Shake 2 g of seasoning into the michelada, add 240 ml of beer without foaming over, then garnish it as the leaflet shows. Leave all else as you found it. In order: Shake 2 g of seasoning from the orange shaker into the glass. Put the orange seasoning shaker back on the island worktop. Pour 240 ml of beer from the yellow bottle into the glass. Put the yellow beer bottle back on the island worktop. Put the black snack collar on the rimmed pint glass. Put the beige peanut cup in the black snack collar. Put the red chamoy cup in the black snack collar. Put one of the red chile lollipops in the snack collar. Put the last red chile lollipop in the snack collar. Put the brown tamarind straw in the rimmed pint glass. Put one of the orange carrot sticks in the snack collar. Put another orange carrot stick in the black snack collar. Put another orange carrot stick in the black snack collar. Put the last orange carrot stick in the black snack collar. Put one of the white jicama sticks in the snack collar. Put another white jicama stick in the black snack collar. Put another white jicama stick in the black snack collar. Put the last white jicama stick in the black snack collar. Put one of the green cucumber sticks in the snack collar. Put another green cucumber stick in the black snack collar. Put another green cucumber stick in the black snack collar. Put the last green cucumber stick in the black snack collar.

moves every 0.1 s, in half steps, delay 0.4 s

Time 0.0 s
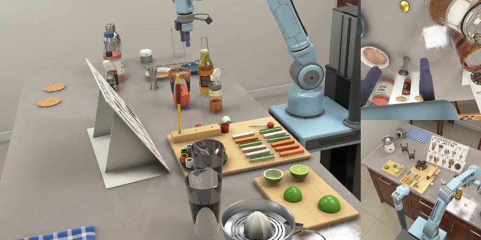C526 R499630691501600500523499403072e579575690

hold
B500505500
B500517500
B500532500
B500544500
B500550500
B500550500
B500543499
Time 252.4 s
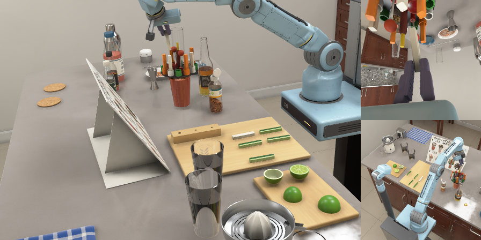C526 R478608657522580556404508525011e546580638

hold
R500500500
hold
hold
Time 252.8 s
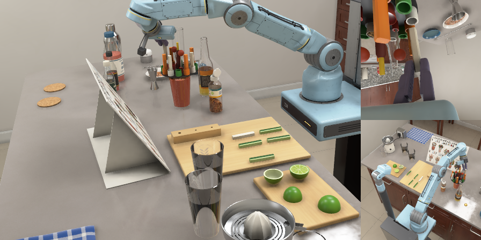C526 R475618662528574561409502541011e542586638

hold
R500506496501500502500
R499514494500500504500
R499520494
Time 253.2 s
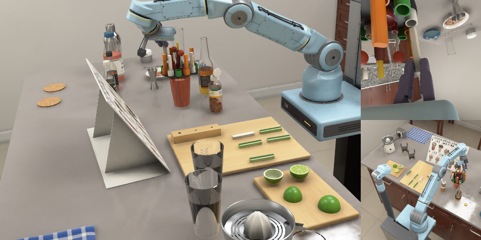C526 R475618662528574560409502541011e542586638

R501520497
R500524500
R500524500
R500516500
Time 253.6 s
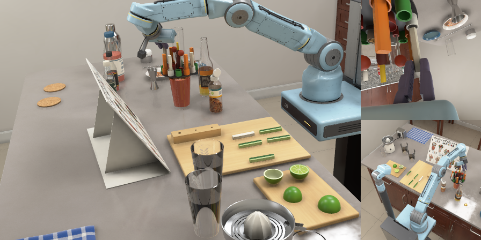C526 R475621661527575561409500541011e542585637

hold
hold
hold
R500500500500500500510
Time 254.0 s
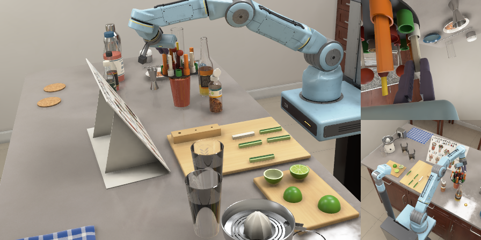C526 R475625661527575561409500541011e542585637

R500500500500500500506
hold
R498500501
hold
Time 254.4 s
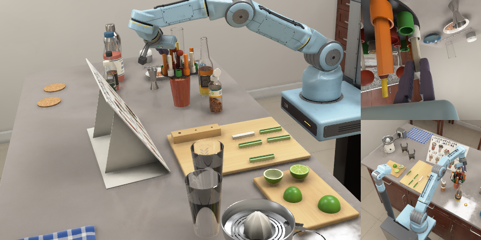C526 R475625661527575561409500541011e542585637

hold
R498498501
hold
R498500501
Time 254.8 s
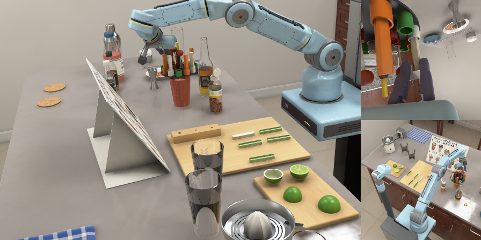C526 R475626661527575561409500541017e542586637

hold
hold
R495484489
R491468473499498498500
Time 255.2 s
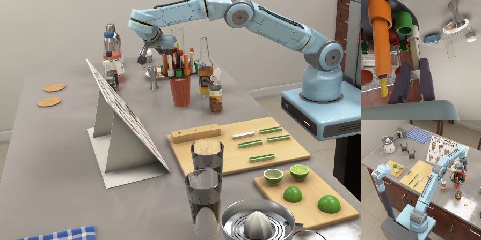C526 R475625662527575561409500541017e542586637

R499460451494486492500
R514464435486472485500
R530474419479464481500
R540496412477462478500e542452476
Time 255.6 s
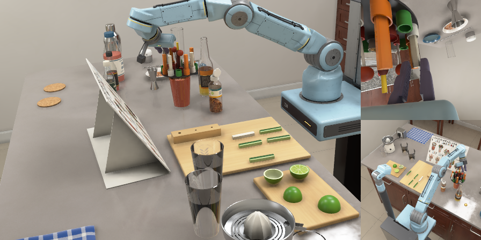C526 R473621658527575560408501539017e541589636

R550520414476462476500
R558538421476462476500
R562550428475462477500
R562554432474464475500
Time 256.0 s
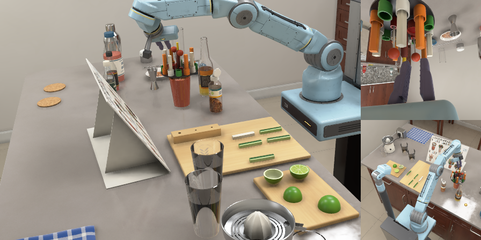C526 R479617643523580556403517516017e547583631

R559554436471462474500
R555552436472462476500
R554546434472460476500
R552542435472460476500
